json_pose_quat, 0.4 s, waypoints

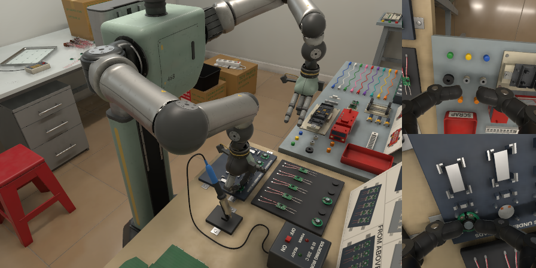R 392 -65 10, 1 4 -100, 19 98 4, 12, tips 0 -16 129, 23 104 128, 0 14 130, -23 104 128. L 463 286 136, 1 0 -100, 2 100 0, 15, tips 0 17 129, 23 -103 129, 0 -16 130, -23 -102 129. Base. Camera 698 -694 711, -48 67 -57, 83 56 -4
{"right": {"position": [0.392, -0.065, 0.010], "rotation": [0.005, 0.094, 0.995, 0.022], "gripper": 0.012, "thumb": [0.000, -0.016, 0.129], "index": [0.023, 0.104, 0.128], "middle": [0.000, 0.014, 0.130], "ring": [-0.023, 0.104, 0.128]}, "left": {"position": [0.463, 0.286, 0.136], "rotation": [0.004, 0.008, 1.000, 0.001], "gripper": 0.015, "thumb": [0.000, 0.017, 0.129], "index": [0.023, -0.103, 0.129], "middle": [0.000, -0.016, 0.130], "ring": [-0.023, -0.102, 0.129]}, "base": [0.000, 0.000, 0.000]}

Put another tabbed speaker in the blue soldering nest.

{"right": {"position": [0.391, -0.065, 0.023], "gripper": 0.016, "thumb": [0.000, -0.017, 0.128], "index": [0.023, 0.103, 0.129], "middle": [0.000, 0.016, 0.130], "ring": [-0.023, 0.103, 0.129]}, "left": {"gripper": 0.016, "thumb": [0.000, 0.018, 0.128], "ring": [-0.023, -0.102, 0.130]}}
